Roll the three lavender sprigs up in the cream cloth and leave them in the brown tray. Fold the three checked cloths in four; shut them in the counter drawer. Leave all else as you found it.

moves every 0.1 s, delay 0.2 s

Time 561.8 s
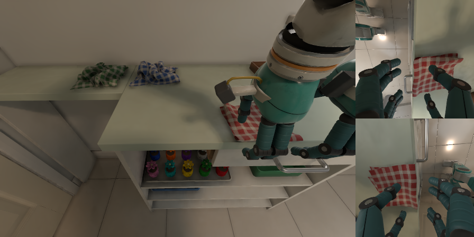C544 R555549295492598517500517401058t500462646i512537647m488537647e612442266 L533548296508598517500483599057t500538645i512463647m488463647e470445284 E500544

R504489503499500499500 L495488506
R506488504t500501500 L493488507499500501500
R508488505499500499500 L491486509498500501500
R509488505498500499500 L489486511498500501500
R510488505498500498500i500499500m500499500 L488486512498500502500t500496500i500503500m500503500
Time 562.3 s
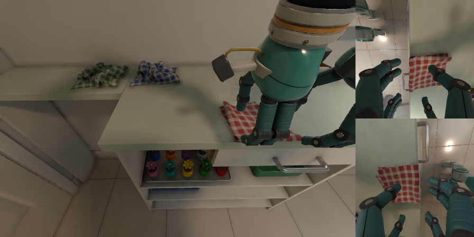C544 R557543296493598516500516401056t500463646i512536647m488536647e613438263 L530542299507598516500484599056t500537645i512464647m488464647e467440284 E500544

R511487506498501498500t500501500 L488486512498500502500t500499500i500501500m500501500
R512488506498501498500m500498500e502490493 L487486513498499502500t500496499i500503499m500504499
R512488507498500498500m500499500 L487487513498499502500t500499500i500501500m500501500
R511489506498500498500t500505499i500496499m500496499 L487488513498500502500t500501500
R511490506498500498500t500501500i500499500m500499500 L487488512t500501500
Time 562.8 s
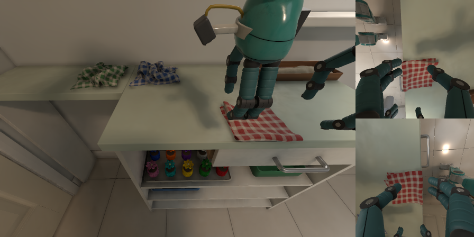C544 R563536299496599513500513401055t500464646i512535647m488535647e615433259 L523534305504599513500487599051t500534645i512466646m488466646e460437286 E500544

R510491506t500505499i500497499m500496499 L488489512499500501500
R509493505499500499500t500499500i500499500m500499500 L489491511498499502500t500499500i500501500m500501500
R509494504498500499500 L491493509
R507495503t500499500m500501500 L493494507499500501500
R503497502500500499500 L496496504
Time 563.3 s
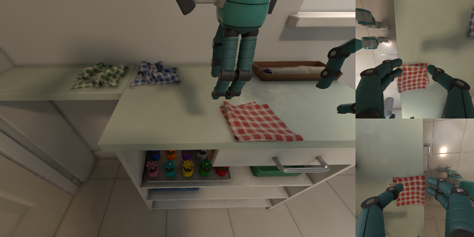C544 R569532302499600510500510400048t500467645i512533646m488532646e616431256 L517528312501600509500491600051t500535645i512466647m488467647e453435287 E500544

R501499501
hold
R500500500
R500500499 L499500500
R502503495501500500500t500504500i500497500m500497500 L495500505501500500500t500496499i500503499m500504499
R504506489503501500500t500502500i500498500m500498500 L490499510503500500500t500497500i500503500m500503500
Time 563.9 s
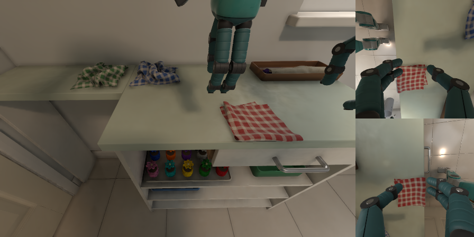C544 R570530303500600509500509400050t500466645i512533646m488533646e617431255 L515527313500600509500491600050t500534645i512467647m488467647e452435287 E500544

R505508484504501500500t500505499i500496500m500496500 L486499514504500500500t500495499i500504499m500505499
R506510481505500500500t500501500i500499500m500498500e514510484 L483498517504500500500t500487497i500510498m500510498
R507513479507500500500t500503500i500498500m500498500e516513481 L480498519504500500500t500498500i500501500m500502500
R508515478508500500500t500500501i500500501m500499500 L479498520505500500500t500492499i500507499m500507499
R507515478508500500500t500503500i500497500m500497500 L478498521506500500500t500503502i500500501m500499501
